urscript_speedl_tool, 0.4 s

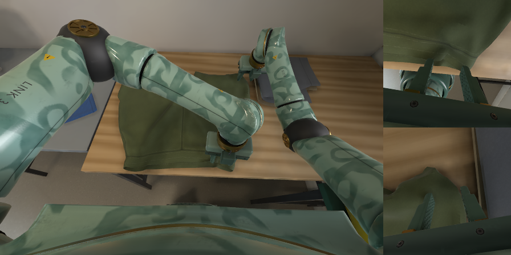R 237 453 505, 0 94 34, 100 1 -3, 44. L 94 448 133, 0 100 -10, 99 -1 -15, 44. Base. Camera 1270, 0 87 49, 100 0 0

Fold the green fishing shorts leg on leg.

speedl(in_tool([-0.007, 0.005, 0.008, 0.00, 0.00, 0.00]), a=5) # right
rq_move(153) # right
speedl(in_tool([0.021, 0.059, 0.006, 0.01, 0.05, 0.20]), a=5) # left
rq_move(152) # left
set_base([0.000, 0.000, 0.000])
